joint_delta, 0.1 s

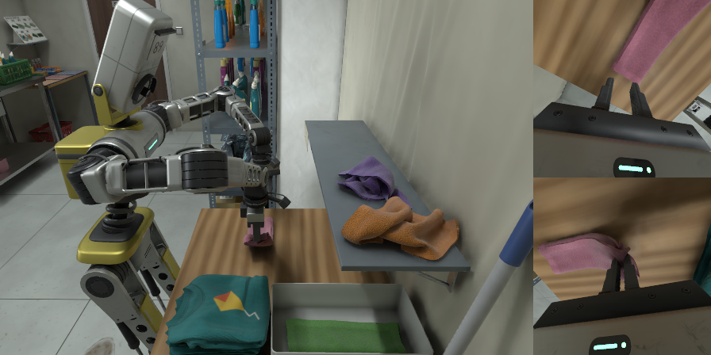R joints 106 21 -121 104 -79 58 75, 405 -54 925, 0 7 -100, 2 -100 -7, 8. L joints 98 48 -109 111 -88 66 -8, 421 158 944, 6 -17 -98, -94 -34 0, 30. Torso joints 443. Base. Camera 462 -931 1559, -3 89 -45, 100 3 -1

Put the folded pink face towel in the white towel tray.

R522482511495518534503497 B500500500
